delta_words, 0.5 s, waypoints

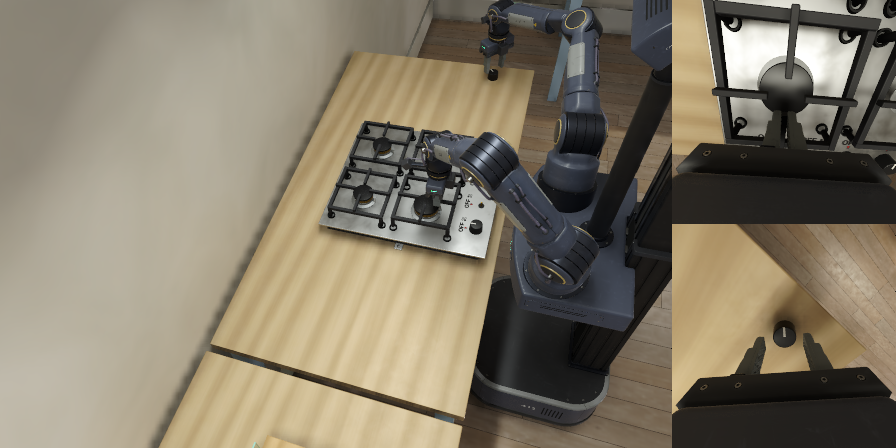R 419 1311 1643, 0 100 0, 90 0 44, 52. L 145 1254 1001, 0 100 0, 32 0 95, 8. Base. Camera 2180, -9 80 60, 99 12 0

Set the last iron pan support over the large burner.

R right 1 down 31 L down 9 cw 1 close 7 B500500500
